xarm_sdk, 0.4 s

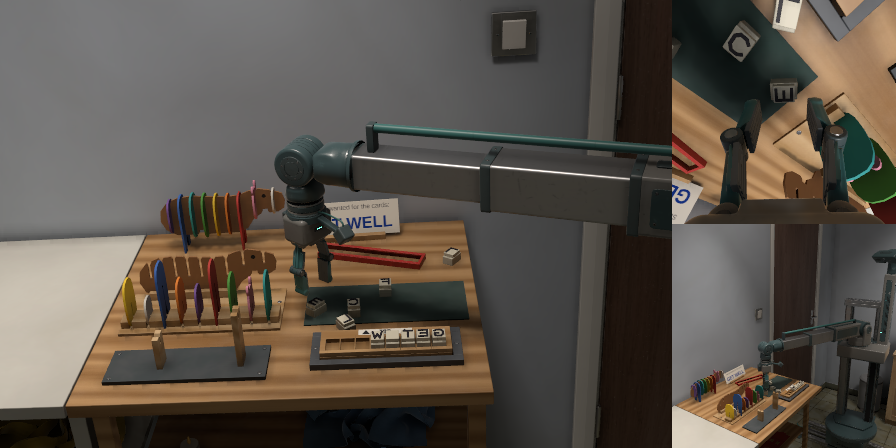R 812 -366 71, -1 0 -100, 73 69 0, 44. Camera 765 1056 891, 0 -89 -45, -100 4 -7
arm.set_servo_cartesian([811.9, -366.4, 70.9, -179.9, -0.5, 133.4])
arm.set_gripper_position(389)

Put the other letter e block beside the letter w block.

arm.set_servo_cartesian([812.0, -366.6, 58.9, -179.6, 0.0, 133.2])
arm.set_gripper_position(318)
